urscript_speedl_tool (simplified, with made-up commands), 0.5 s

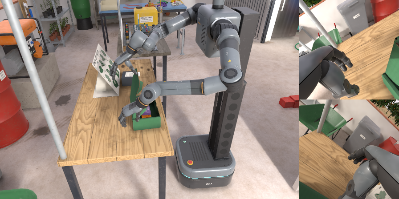R -164 555 1091, 3 100 -1, -99 3 -15, 96, tips 16 -24 117, 29 105 124, 6 105 125, -18 105 121. L -121 710 884, -3 98 18, 99 0 14, 47, tips 17 -15 124, 26 -78 125, 6 -79 125, -15 -78 121. Base. Camera 1655, -2 55 83, 100 3 0

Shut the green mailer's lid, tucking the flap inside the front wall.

right: speedl(in_tool([0.001, -0.071, 0.012, 0.00, 0.00, 0.00]), a=5)
right: rq_move(12)
right: set_thumb([0.002, 0.025, 0.005])
right: set_index([0.000, 0.000, 0.000])
right: set_middle([0.000, 0.000, 0.000])
right: set_ring([0.000, 0.000, 0.000])
left: speedl(in_tool([0.000, 0.000, 0.000, 0.00, 0.00, 0.00]), a=5)
left: rq_move(130)
left: set_thumb([0.000, 0.000, 0.000])
left: set_index([0.000, 0.000, 0.000])
left: set_middle([0.000, 0.000, 0.000])
left: set_ring([0.000, 0.000, 0.000])
set_base([0.000, 0.000, 0.000])
